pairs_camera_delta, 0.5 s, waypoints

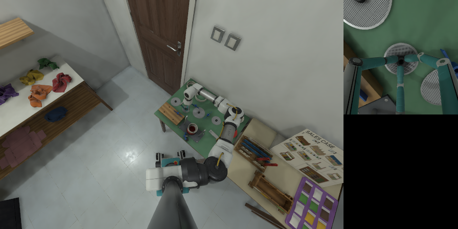R 146 -57 1181, 0 40 92, 98 19 -8, 14, tips 0 -13 198, 13 8 198, -12 6 198. Base. Camera 1078, 0 -39 -92

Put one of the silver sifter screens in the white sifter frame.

position x=+75 y=+28 z=-95 rotation rx=+0.0 ry=-0.1 rz=+0.1 grip=-14 thumb thumb_x=+0 thumb_y=+13 thumb_z=-4 index index_x=-19 index_y=-12 index_z=-8 middle middle_x=+19 middle_y=-9 middle_z=-8 | base forward=+0 left=+0 turn_left=+0.0
